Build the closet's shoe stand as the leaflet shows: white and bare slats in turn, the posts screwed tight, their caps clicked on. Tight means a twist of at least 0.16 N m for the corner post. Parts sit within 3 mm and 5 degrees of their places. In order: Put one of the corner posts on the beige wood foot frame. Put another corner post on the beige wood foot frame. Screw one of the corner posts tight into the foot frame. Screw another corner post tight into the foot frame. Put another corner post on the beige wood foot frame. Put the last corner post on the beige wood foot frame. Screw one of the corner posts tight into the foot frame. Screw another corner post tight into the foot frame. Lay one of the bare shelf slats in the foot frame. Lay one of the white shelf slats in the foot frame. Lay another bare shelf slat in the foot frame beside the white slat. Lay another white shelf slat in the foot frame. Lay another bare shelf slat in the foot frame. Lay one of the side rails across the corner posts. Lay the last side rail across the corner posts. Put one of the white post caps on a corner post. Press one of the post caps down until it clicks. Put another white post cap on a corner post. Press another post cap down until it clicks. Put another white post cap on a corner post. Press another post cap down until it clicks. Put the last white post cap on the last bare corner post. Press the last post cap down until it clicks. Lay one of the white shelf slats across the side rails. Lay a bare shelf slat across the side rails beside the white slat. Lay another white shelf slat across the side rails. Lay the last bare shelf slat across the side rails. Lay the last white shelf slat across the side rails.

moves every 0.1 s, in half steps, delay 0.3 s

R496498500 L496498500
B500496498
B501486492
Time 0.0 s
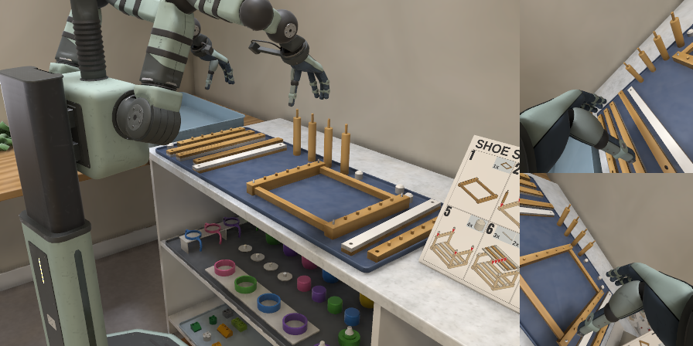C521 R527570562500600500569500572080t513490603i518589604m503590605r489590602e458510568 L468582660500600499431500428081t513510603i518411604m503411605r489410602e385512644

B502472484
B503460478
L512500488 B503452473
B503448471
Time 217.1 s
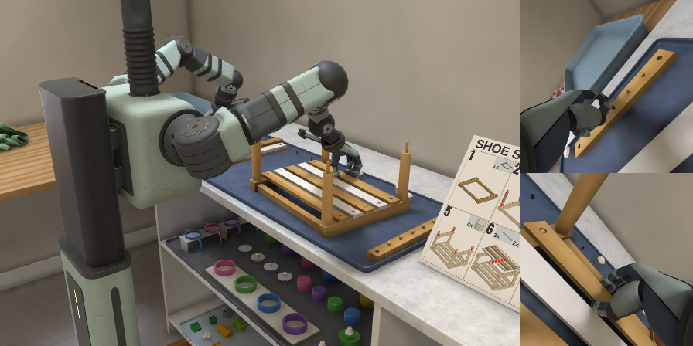C521 R557637605499600504583498555025t513521604i518559605m503559604r489558601e535554530 L457637714500600500561500420000t528434580i524409603m505466554r492469550e438554646

hold
hold
hold
Rr500497499
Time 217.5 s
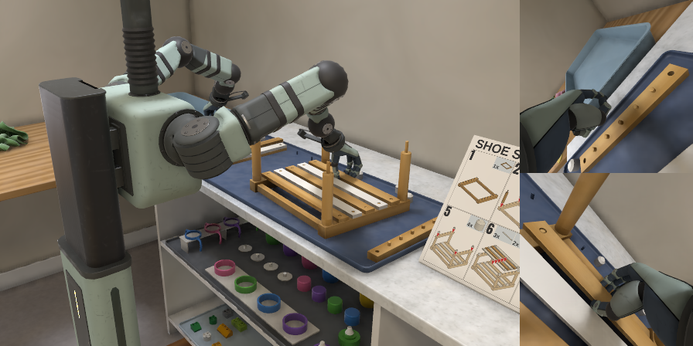C521 R557637605499600504583498555025t513521604i518559605m503559604r489558601e535554530 L456635717501600500561500420000t528434580i524408602m505466554r492469550e438555647

hold
Lt500506507i499500501m500501504
Lt497523519i497501502m500501518r500503512
Lt492552526i495502502m499478544r499492538
Lt488560518i495503501m499450545r498460551
Lt488552505i497503501m499451529r498445538
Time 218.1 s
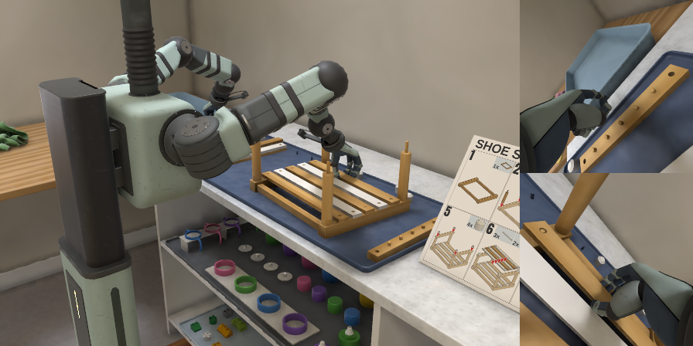C521 R557637605499600504583498555025t513521604i518559605m503559604r489559601e535554530 L456635717501600500561500420000t526448593i522407603m505468566r492472557e438555647

Lt492532497m500468508r499451514
Lm500484500r500474500
Lr500489498
hold
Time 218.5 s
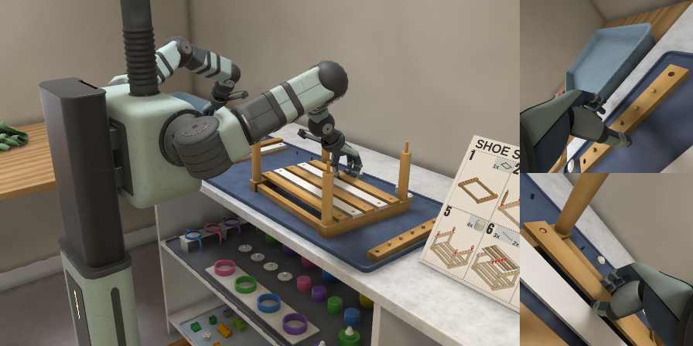C521 R557637605499600504583498555025t513521604i518559605m503559604r489559601e535554530 L456635717501600500561500420077t514504605i518411604m504419606r490421604e438555647

Rt500515496i500492498m500496498r501498500 Lt499499500i499505501m500502499r500500499
Rt500505499i500497499m500498499r500499500 Lt499495501i499509501m500506500r500505500
R501498498t500499500i500501500m500501500r500501500 L499500497t500492501i500511501m500509500r500508500
L499510497t500490501i500511500m500510500r500510500
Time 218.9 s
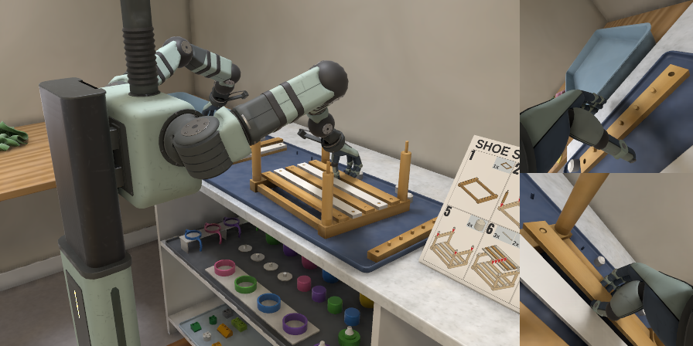C521 R557637605499600504583498555025t513521604i518559605m503559604r489559601e535554530 L456635717501600500561500420081t513510603i518412605m504412605r490411602e438555647

R501498498i500501500m500501500r500501500 L500524496500502500500t500489500i500510500m500511500r500510500
Rt500499500i500501500m500502500r500502500 L500534496t500489500i500510500m500511500r500511500
R503496499i500502500 L499536497503502499500t500489500i500505500m500511500r500511500
Rm500501500r500501500 L498532496t500489500i500505500m500511500r500511500
